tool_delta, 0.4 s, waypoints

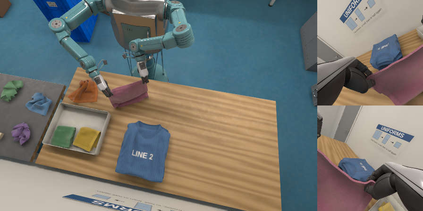R -311 967 465, 29 94 -19, 33 -28 -90, 0, tips 17 44 122, 22 55 125, 5 51 123. L -105 960 552, 0 99 -13, -39 12 91, 0, tips 16 -46 122, 21 -56 125, 3 -53 124. Base. Camera 1982, -1 93 37, 100 1 0

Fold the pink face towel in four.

R495454514504500500500t503529483i497477488m500491495 L499542522487500500500t504471483i499525488m501509495
